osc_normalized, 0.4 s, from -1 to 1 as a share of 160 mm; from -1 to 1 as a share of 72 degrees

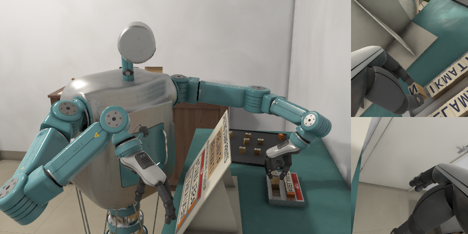R 468 -238 176, 0 0 -100, 100 0 0, 96, tips 15 -12 123, 21 106 124, 4 106 125. L 508 267 71, -1 0 -100, 83 56 -1, 9, tips 16 -30 124, 16 -63 125, 6 -45 63. Base. Camera 1032 -710 650, -68 66 -32, 71 71 -3

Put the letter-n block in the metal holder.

[0.000, 0.000, 0.000, 0.000, 0.000, 0.000, -1.00, 0.000, 0.000, 0.000, 0.000, 0.000, 0.000, 0.000, 0.000, 0.000, 0.001, 0.011, -0.054, 0.010, -0.008, 0.032, 1.00, 0.000, 0.000, 0.000, 0.000, 0.000, 0.000, 0.000, 0.000, 0.000, 0.000, 0.000, 0.000]
